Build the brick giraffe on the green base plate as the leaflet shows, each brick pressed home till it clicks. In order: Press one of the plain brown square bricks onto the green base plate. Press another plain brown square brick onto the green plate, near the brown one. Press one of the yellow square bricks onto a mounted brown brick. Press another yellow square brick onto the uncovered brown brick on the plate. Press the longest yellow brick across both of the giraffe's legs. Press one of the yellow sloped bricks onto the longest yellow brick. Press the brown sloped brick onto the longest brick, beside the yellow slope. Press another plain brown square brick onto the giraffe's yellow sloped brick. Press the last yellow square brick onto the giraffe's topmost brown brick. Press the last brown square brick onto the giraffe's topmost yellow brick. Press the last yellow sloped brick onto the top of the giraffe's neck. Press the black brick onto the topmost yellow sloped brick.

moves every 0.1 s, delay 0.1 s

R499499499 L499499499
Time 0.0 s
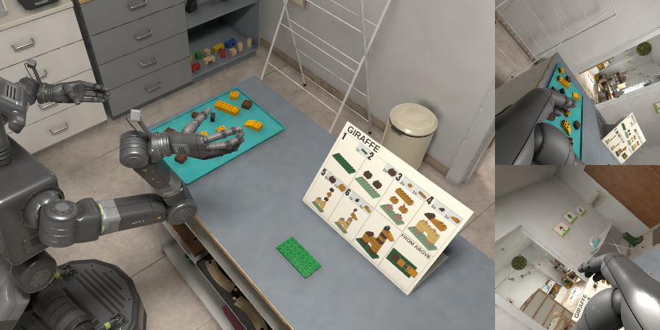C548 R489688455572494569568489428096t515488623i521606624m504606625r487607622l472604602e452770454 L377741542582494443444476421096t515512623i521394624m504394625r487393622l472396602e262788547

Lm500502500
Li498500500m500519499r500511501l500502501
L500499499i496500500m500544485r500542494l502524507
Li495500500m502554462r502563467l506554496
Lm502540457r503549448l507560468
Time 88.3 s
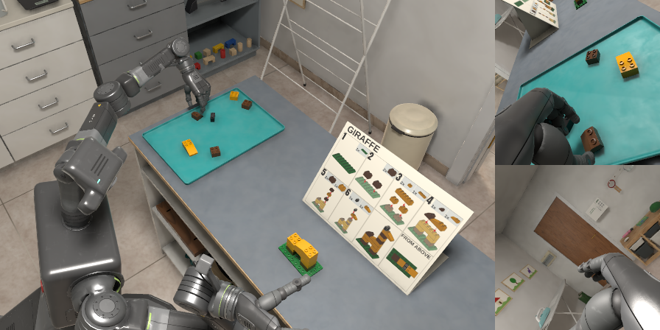C548 R533688337597494525524489404096t515488623i521606624m504606625r487607622l472604602e501770354 L456783574494600493426500567028t515483624i515423625m506457574r490460566l479461560e392744541

L500511498
L500509498
hold
hold
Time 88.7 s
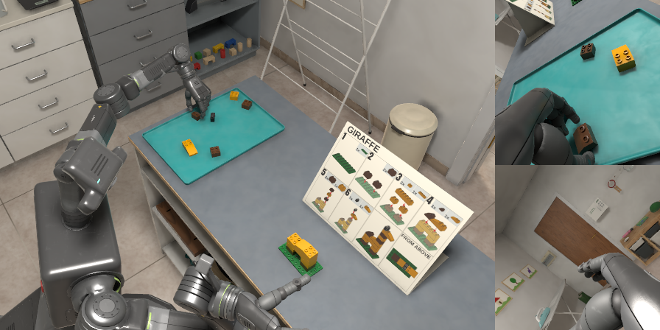C548 R533688337597494525524489404096t515488623i521606624m504606625r487607622l472604602e501770354 L456788574494600493426500567028t515483624i515423625m506457574r490460566l479461560e392746541

L499498499
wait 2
Lt499495500i500505500
Lt499489500i500511500
Lt500489500i500511500
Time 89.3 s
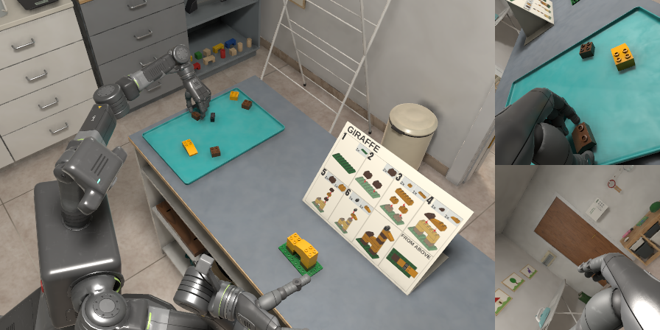C548 R533688337597494525524489404096t515488623i521606624m504606625r487607622l472604602e501770354 L456788574494600493426500567021t515478624i515428625m506457574r490460566l479461560e391746541

Lt501497500i501503499
Lt501494499i501507498m500500498r500500498l500500498
Lt501488497i502512497m500500497r500500497
L500492498501499500500m500500497r500500497l501500497
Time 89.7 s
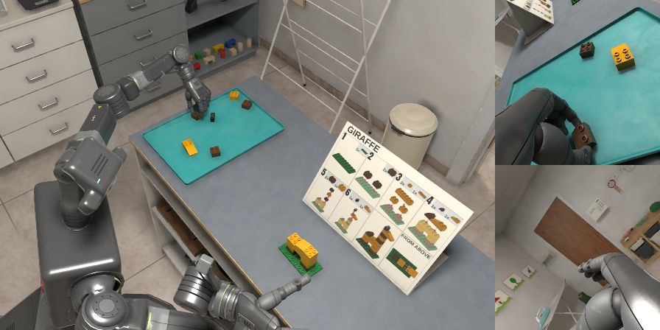C548 R533688337597494525524489404096t515488623i521606624m504606625r487607622l472604602e501770354 L456788574494600493426500567015t515475624i516432625m506457572r490460564l479461558e391746541

L501480496501498500500t501487497i502512497m500500497r500500497
L507472486500495500500t501487497i501513497m500500497r500500497l501499497
L515472470500491500500m500500497r500500497
L522476458500488500500m500500497r500500497l500500498
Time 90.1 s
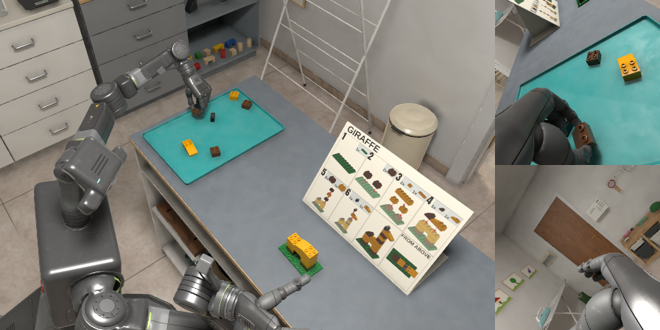C548 R533688337597494525524489404096t515488623i521606624m504606625r487607622l472604602e501770354 L459779568494600493421500562015t515474624i515433625m507457568r490460561l479460555e387744541

L525481453500487499500m500500497r500499497l500500498e483496501
L526486451499487499500e487497500
L526488450499487500500m500500497r500499498l500499498e494497500
L527489450499487500500e500498500
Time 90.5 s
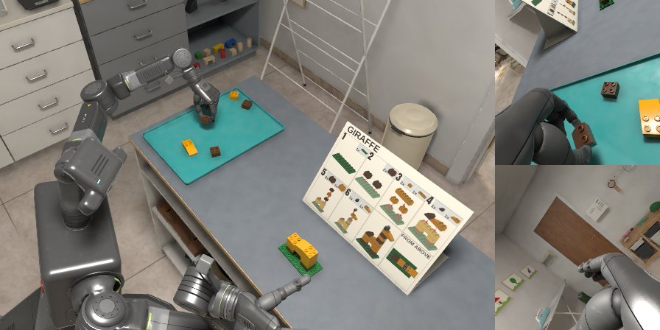C548 R533688337597494525524489404096t515488623i521606624m504606625r487607622l472604602e501770354 L470773549495600492411500547015t515474624i515433625m507456565r490459558l479460553e382743541

L527490451500487499500e505499500
L526492450500487499500m500499499r500499499l500499499e509498500
L526492451500487500500
L526492451499487500500
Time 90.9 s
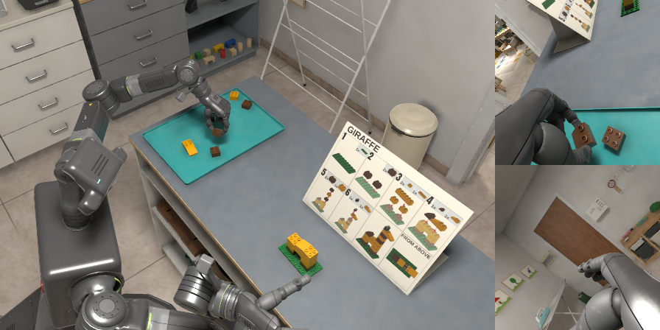C548 R533688337597494525524489404096t515488623i521606624m504606625r487607622l472604602e501770354 L481770529497600492404500530015t515474624i515433625m507456563r490458556l478459551e386742541

L526494451499487500500r499499499
L527494450499487499500
L526494451500487500500e533495496
L526494450500486500500e539492493
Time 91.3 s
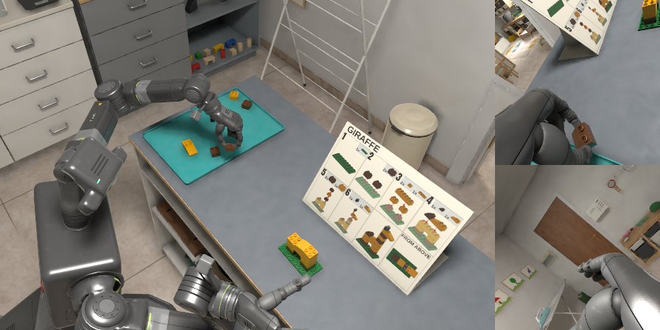C548 R533688337597494525524489404096t515488623i521606624m504606625r487607622l472604602e501770354 L493768509499600491401500512015t515474624i515433625m507456563r490457556l478458551e398741540

L526495451500486500500e542491490
L527495450500487499500e546492486
L527496450500487500500e547492483
L526496451499487500500e547491479
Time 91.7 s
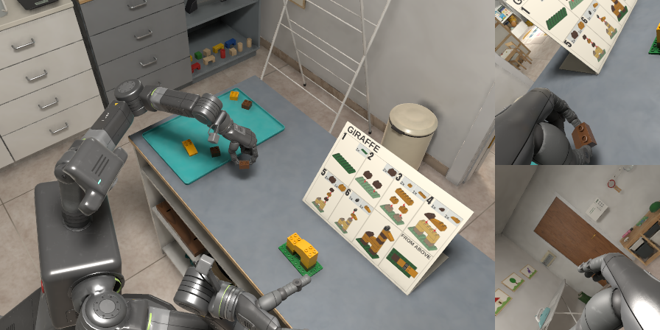C548 R534688337597494525524489404096t515488623i521606624m504606625r487607622l472604602e501770354 L504766489500600491400500493015t515474624i515433625m507456563r490457556l478458551e416737535

L526497451499487500500e548489474
L526497451500487500500e549491469
L526498450500487499500e548490464
L526498451500487499500e546492460
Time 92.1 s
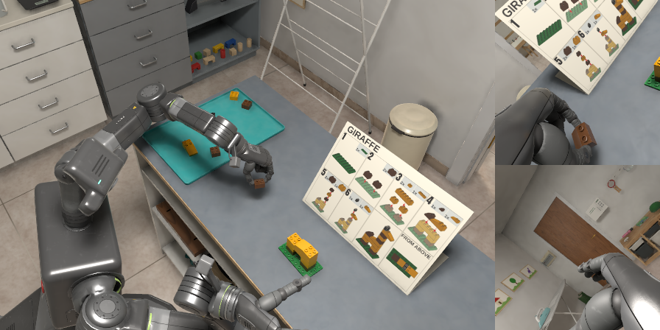C548 R534688337597494525524489404096t515488623i521606624m504606625r487607622l472604602e501770354 L516766468502600491403500475015t515474624i515433625m507456563r490457556l478458551e436733523

L525498452500487499500e543492456
L525500451500487500500e541494451
L526500452500487500500e537493447
L526502452500487500500e533495444
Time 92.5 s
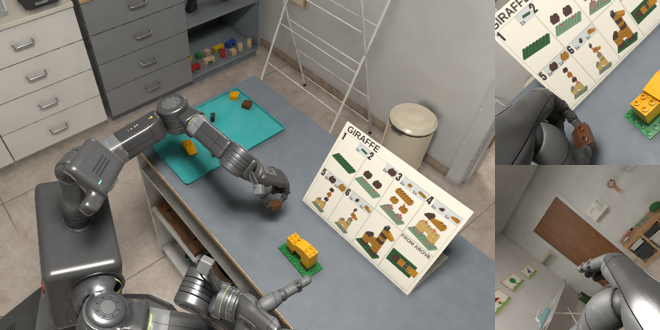C548 R534688337597494525524489404096t515488623i521606624m504606625r487607622l472604602e501770354 L527766448504600491410500457015t515474624i515433625m507456563r490457556l478458551e453730503

L524504454500487499500
L520505461500489499500
L514507473500492499500
L507506486
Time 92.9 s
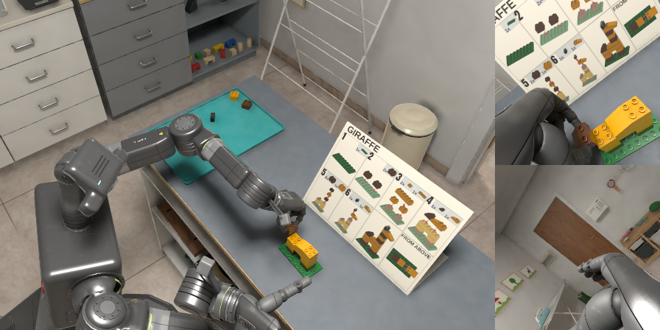C548 R534688336597494525524490404096t515488623i521606624m504606625r487607622l472604602e501770354 L536768432505600493418500443015t515474624i515433625m507456563r490457556l478458551e462730483

L502503494500498500500
hold
L499499501500500499500
hold
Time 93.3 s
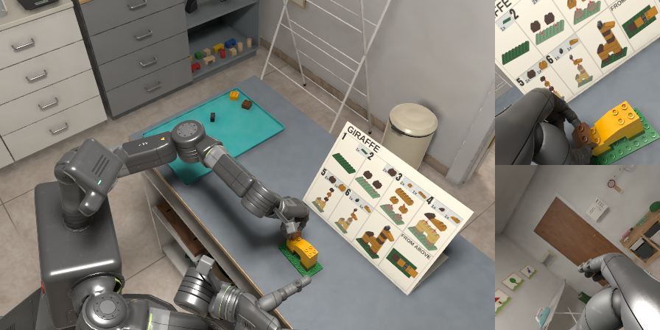C548 R534688337597494525524489404096t515488623i521606624m504606625r487607622l472604602e501770354 L537769430505600493419500442015t515474624i515433625m507456563r490457556l478458551e463730480

L498499501
hold
L499498500
L501500498499501501500
L503501496498501501500
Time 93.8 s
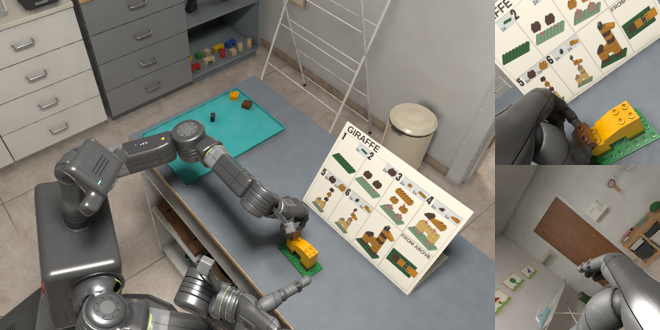C548 R534688337597494525524489404096t515488623i521606624m504606625r487607622l472604602e501770354 L537769430506600493418501442015t515474624i515433625m507456563r490457556l478458551e463730480

L502502497
L501502499
L499503500
L499503500
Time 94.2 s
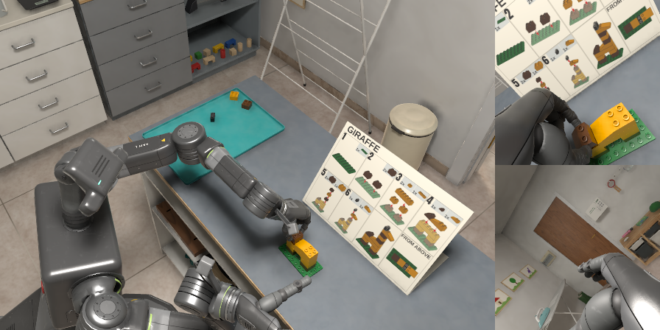C548 R534688337597494525524490404096t515488623i521606624m504606625r487607622l472604602e501770354 L538771429505599491418499443015t515474624i515433625m507456563r490457556l478458551e463731479

L499503500
L499503501
hold
hold
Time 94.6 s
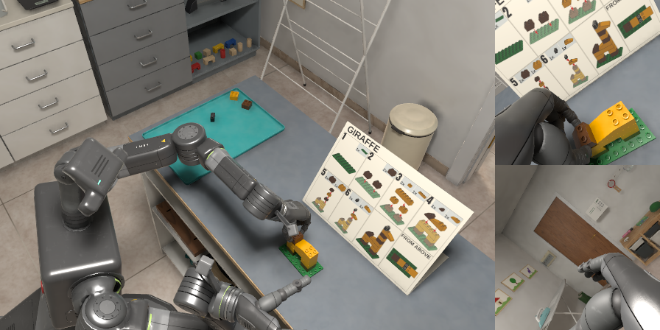C548 R533688337597494525524489404096t515488623i521606624m504606625r487607622l472604602e501770354 L538772429505599491418499443015t515474624i515433625m507456563r490457556l478458551e463732479

L499499500
L499495500t500486497m500499500
L499495500504501503500
L499495500508501506500
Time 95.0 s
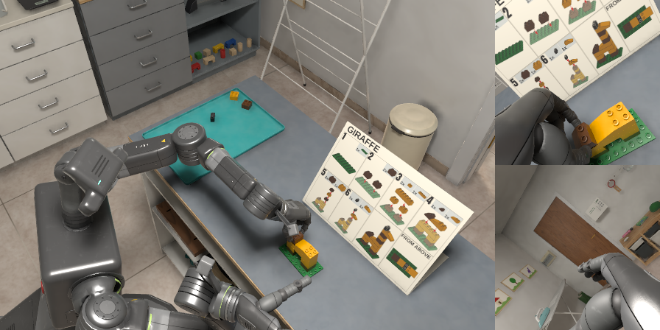C548 R534688337597494525524489404096t515488623i521606624m504606625r487607622l472604602e501770354 L538771429503600493418499443015t514474624i515433625m507455563r490457556l478458551e464731478

L499498499
L499499499503500502500
L499501501
L499502501500500500500
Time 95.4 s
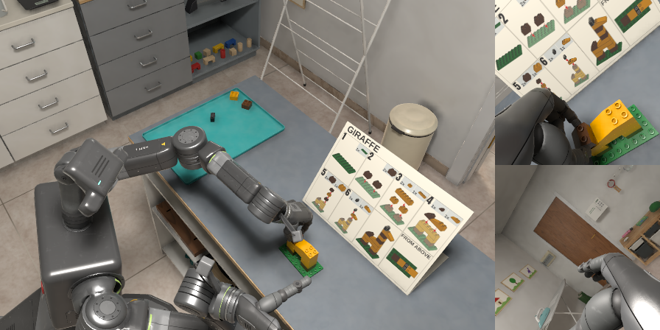C548 R534688337597494525524489404096t515488623i521606624m504606625r487607622l472604602e501770354 L538771429499600499418498443015t514474624i515433625m507455563r490457556l478458551e464730474

L499504500
L499503500
L498502500
hold
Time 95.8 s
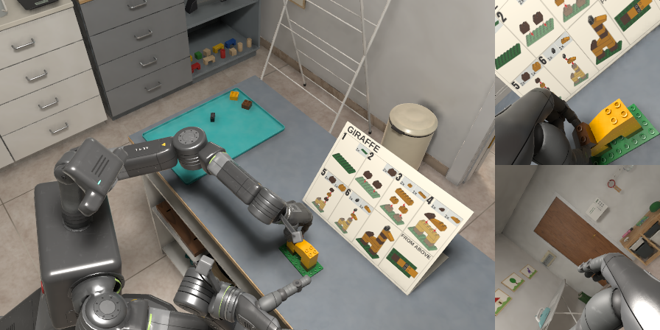C548 R533688337597494525524489404096t515488623i521606624m504606625r487607622l472604602e501770354 L538772429499600499418499443015t514474624i515432625m507455563r490457556l478458551e464731474

hold
L499500500500498500500e500497497
L499498500500497500500
L499498499
hold
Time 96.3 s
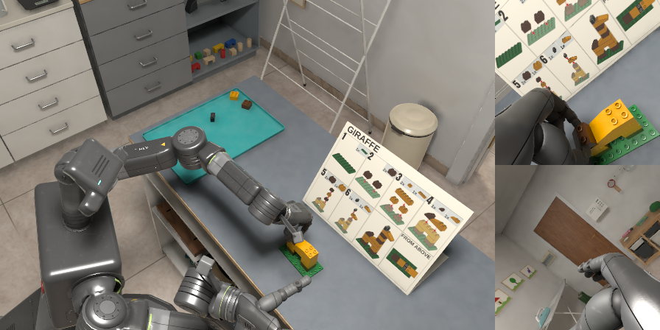C548 R534688337597494525524490404096t515488623i521606624m504606625r487607622l472604602e501770354 L539772429499600499419499441015t514474624i515432625m507455563r490457556l478458551e465730473

L499501500
L498502501
L498502501
Lt502487497
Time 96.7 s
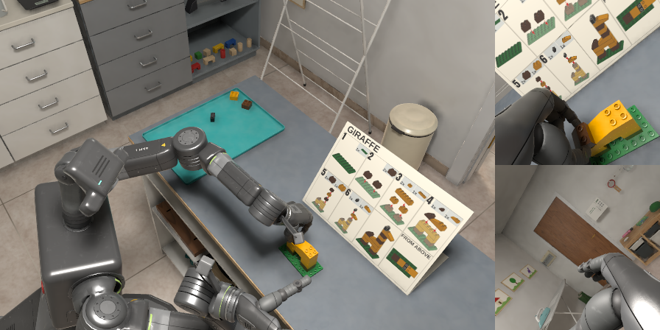C548 R534688337597494525524489404096t515488623i521606624m504606625r487607622l472604602e501769354 L539772428499600499419499441015t514474624i515432625m507455563r490457556l478458551e465730473

hold
hold
L499502500t503479494i503520494
L499504500t503474491i504525491
L499506500t504473490i505526490
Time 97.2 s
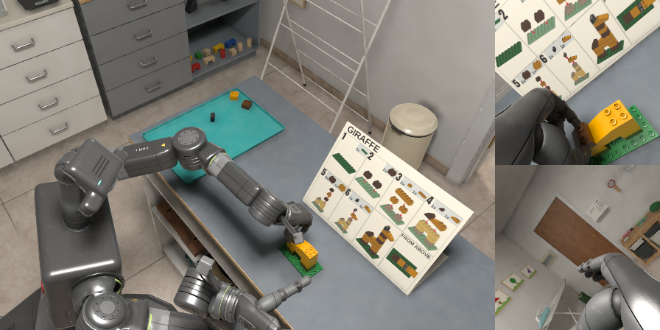C548 R533688337597494525524489404096t515488623i521606624m504606625r487607622l472604602e501770354 L539772428499600499419499441015t514473624i515433625m507455563r490457556l478458551e465730473

L499508501t504472490i505527490
L499509501
L499510500
hold
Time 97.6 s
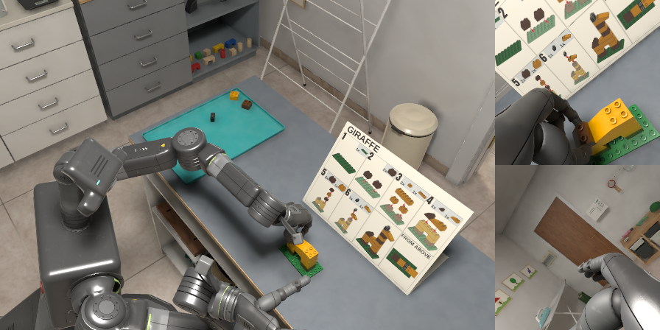C548 R533688337597494525524489404096t515488623i521606624m504606625r487607622l472604602e501770354 L538773429500600499419499441014t515473624i517433625m507455563r490457556l478458551e465731473

hold
L499507499
L499505499
hold
L499504499
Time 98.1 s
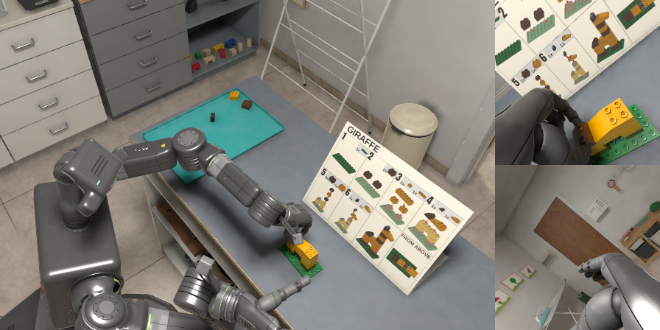C548 R534688337597494525524489404096t515488623i521606624m504606625r487607622l472604602e501770354 L538773429500600499419499441014t515473624i517433625m507455563r490457556l478458551e465731473

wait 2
L499502500t501486496i500515496
L499499500t501500500i500501500
L499498500t500501500i501499500
Lt500501500i501498500
Lt500501500i500498500
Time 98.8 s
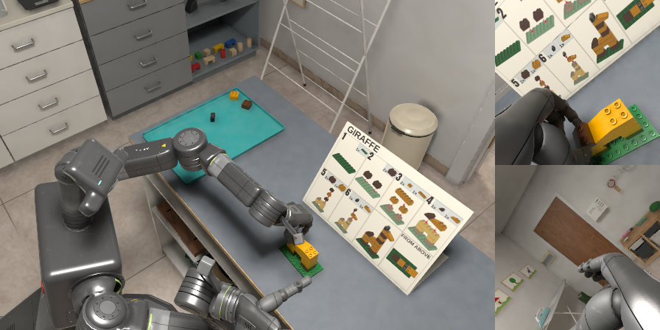C548 R534688337597494525524490404096t515488623i521606624m504606625r487607622l472604602e501770354 L539773428499600499419498441018t515475624i517431625m507455563r490457556l478458551e465731473

Lt500502500i500498500
Lt500508500i499492500m500501504r500500503l501502502
Li499493500m500502507r500501504l501503503
Li498496500m500502507r500502507l500502505
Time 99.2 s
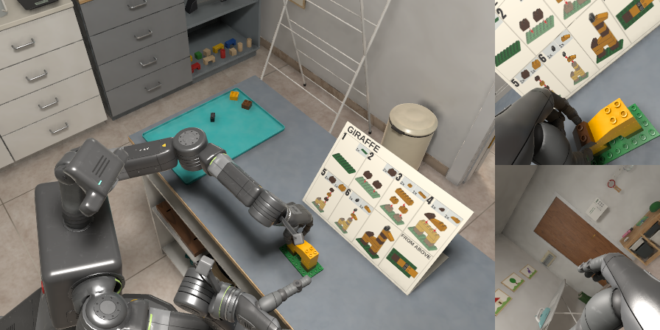C548 R534688337597494525524489404096t515488623i521606624m504606625r487607622l472604602e501769354 L539773428499600499419498441027t515482624i516424625m507456567r490458558l479460553e465731473

Lm500500506
Lm500500504r500500504l500500502
L498499502m500500503r500500502l501500502
Lr500500502
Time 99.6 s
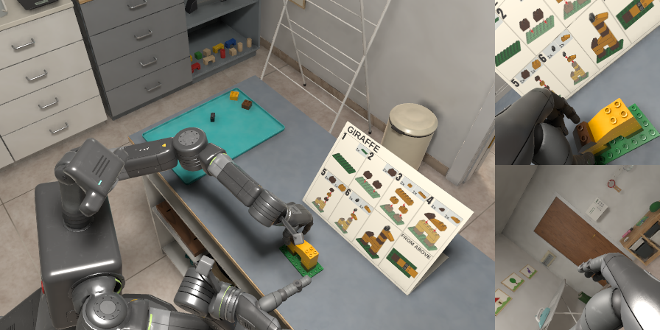C548 R534688337597494525524489404096t515488623i521606624m504606625r487607622l472604602e501769354 L539773429499600499419499441029t515484624i515423625m507457573r490459564l478461557e465731473

Ll501500502
L498500500r500500502
Ll500500502
Ll500500501
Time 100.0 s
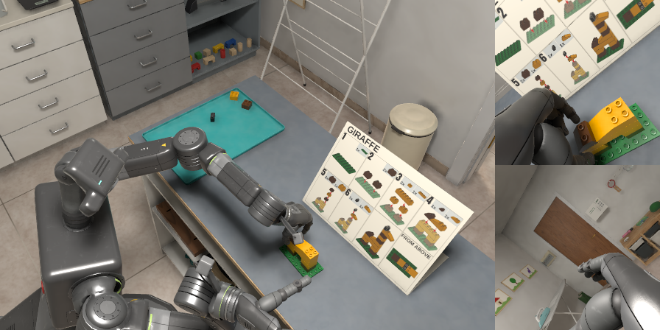C548 R534688337597494525524489404096t515488623i521606624m504606625r487607622l472604602e501769354 L538773429499600499419499441029t515484624i515423625m507457574r490459566l479461559e465731474

L499493502499499500500
L498482504
L495476513499495498500
L491481530497489497500e493486522
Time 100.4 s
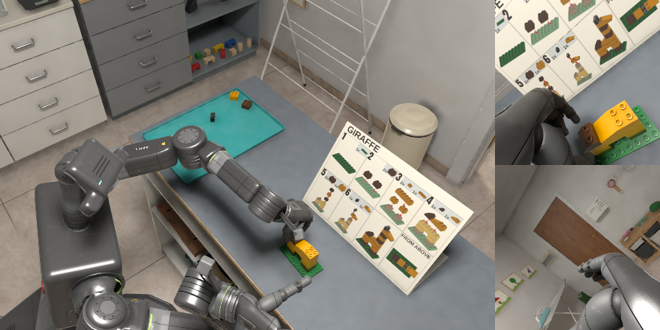C548 R534688337597494525524490404096t515488623i521606624m504606625r487607622l472604602e501769354 L538768431500600498421499439029t515484624i515423625m507457574r490459566l478461560e464728475

L488489545496483496500e488484534
L487493552495481495500e486490539
L486496551495481495500e486498538
L486497551496482495500e485501536
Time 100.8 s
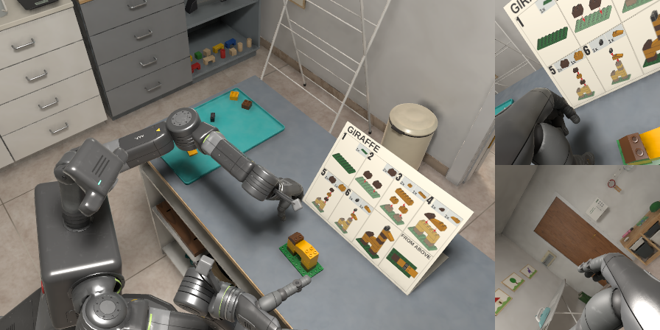C548 R534688337597494525524489404096t515488623i521606624m504606625r487607622l472604602e501770354 L533765450508599492439499421029t515484624i515423625m507457574r490459566l478461560e458724491

L486498550497482495500
L486498550497482495500
L486499549497482495500
L486499550498481494500
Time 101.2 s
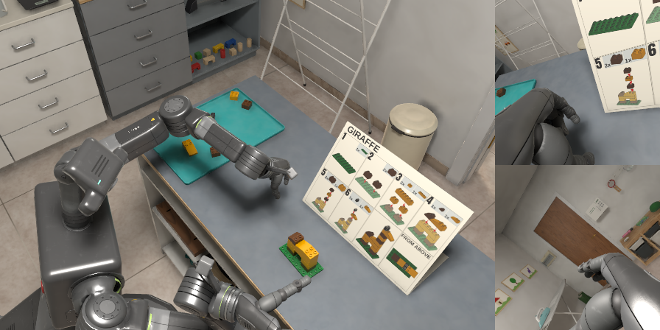C548 R534688337597494525524489404096t515488623i521606624m504606625r487607622l472604602e501770354 L528764470518598491461499408029t515484624i515423625m507457574r490459566l479461560e451726504

L486499550498481494500e481504527
L485500550498481494500e480501525
L486500550499481493500
L486500549500482493500
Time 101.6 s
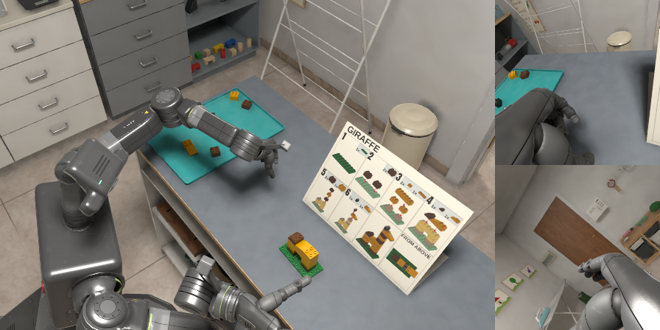C548 R534688337597494525524489404096t515488623i521606624m504606625r487607622l472604602e501769354 L523764491529595495487499401029t515484624i515423625m507457574r490459566l478461560e443727515

L486501548500482494500
L486501549500481494500
L487501548501482494500e483503515
L487502549502482493500e485503513
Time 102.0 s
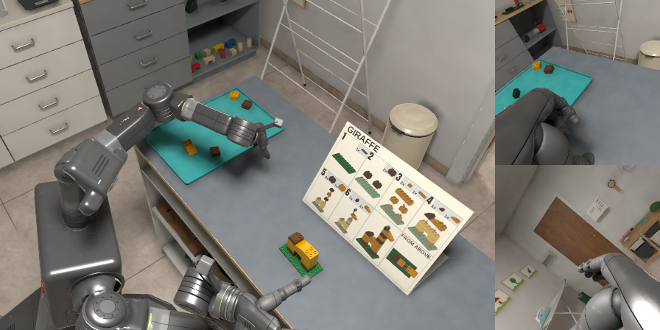C548 R534688337597494525524489404096t515488623i521606624m504606625r487607622l472604602e501770354 L518765511538593504513499401029t515484624i515423625m507457574r490459566l479461560e435730523

L487501549502481493500e485504512
L486503548502481494500e488507510
L486503548502481494500e488505509
L487504547503482494500
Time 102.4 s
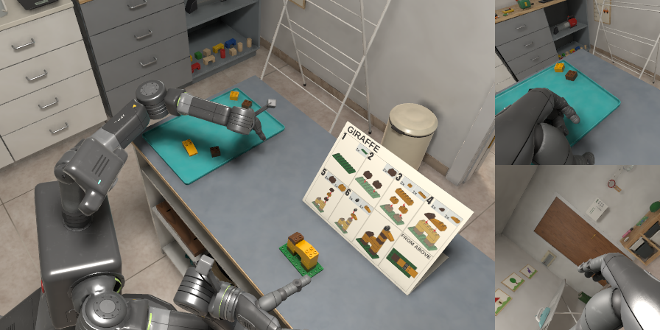C548 R534688337597494525524489404096t515488623i521606624m504606625r487607622l472604602e501770354 L513766532543588517538499408029t515484624i515423625m507457574r490459566l479461560e429732527

L488503547504482494500
L488504546504482494500
L488505547504481494500
L488506546504481495500e500504500
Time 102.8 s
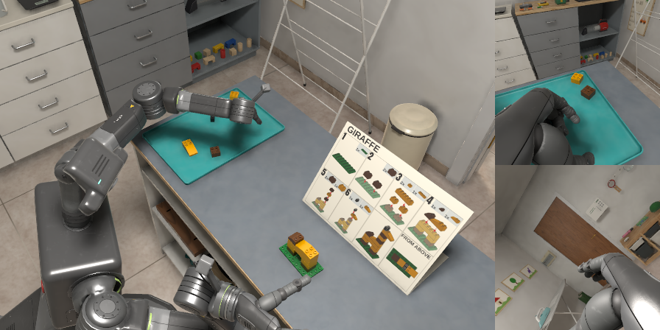C548 R533688337597494525524489404096t515488623i521606624m504606625r487607622l472604602e501770354 L509768552544583533561499421029t515484624i515423625m507457574r490459566l479461560e426735530

L488507547505481496500e503502498
L488507546506482495500e505506498
L489510545506482496500e509513495
L489513544505482496500
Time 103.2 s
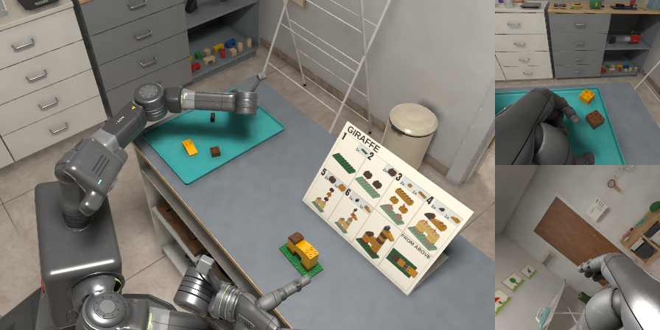C548 R533688337597494525524489404096t515488623i521606624m504606625r487607622l472604602e501770354 L504772573538578550580500440029t515484624i515423625m507457574r490459566l479461560e428737529

L491515538505483497500
L493517526505487497500
L496514514504491498500
L498507505
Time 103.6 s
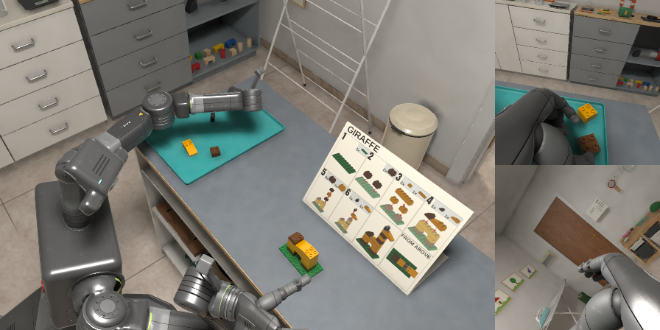C548 R534688337597494525524489404096t515488623i521606624m504606625r487607622l472604602e501770354 L501779585530573561590500456029t515484624i515423625m507457574r490459566l479461560e434742525

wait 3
L499499499
hold
L499499498
L500499498
